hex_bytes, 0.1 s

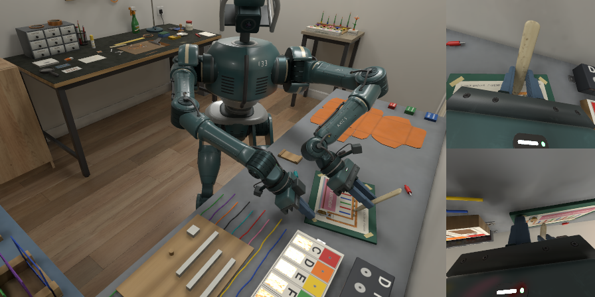R 262 612 568, 71 68 -18, 25 0 97, 0. L 427 573 586, 73 48 -50, -56 0 -83, 23. Base. Camera 635, 2 57 82, 100 -3 0

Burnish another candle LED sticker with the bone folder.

800800800800800800FFF80683280A800800800FFF800800800
